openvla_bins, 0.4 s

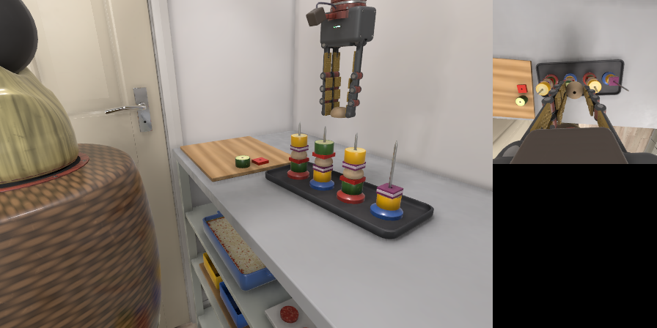R 198 -122 588, 4 94 35, 54 27 -80, 38. Camera 279, -3 -94 -33

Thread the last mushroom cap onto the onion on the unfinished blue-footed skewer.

161 154 61 128 128 128 73
